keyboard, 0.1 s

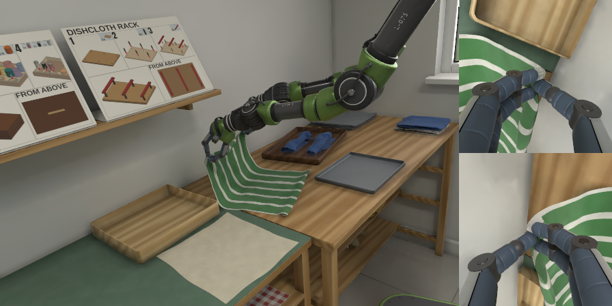R 10 446 1449, -47 84 27, 73 54 -41, 0, tips 0 -7 145, 12 4 146, -12 4 146. L -121 447 1184, -50 84 21, -77 -54 34, 0, tips 0 7 145, 12 -6 146, -12 -5 147. Base. Camera 635, -4 35 94, 99 12 0

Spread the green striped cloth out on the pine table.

R> f1
